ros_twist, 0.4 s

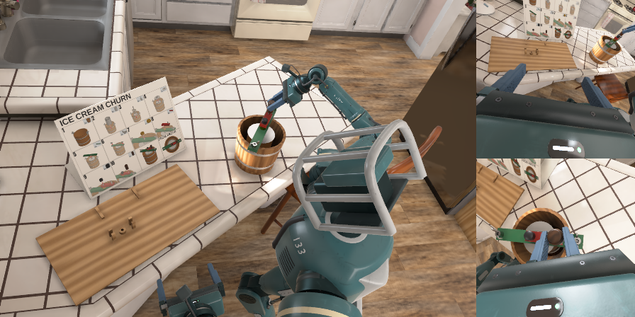R 258 -586 245, 61 11 -79, 14 -99 -2, 28. L 356 166 298, 44 -77 -45, -84 -53 9, 110. Base. Camera 283 521 1150, 3 -66 -75, -97 -21 15

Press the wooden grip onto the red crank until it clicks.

right_twist: {linear: {x: 0.000, y: 0.000, z: -0.012}, angular: {x: 0.00, y: 0.00, z: 0.00}}
right_gripper: {position: 0.000}
left_twist: {linear: {x: 0.000, y: 0.000, z: 0.000}, angular: {x: 0.00, y: 0.00, z: 0.00}}
left_gripper: {position: 0.110}
cmd_vel: {linear: {x: 0.000, y: 0.000}, angular: {z: 0.000}}
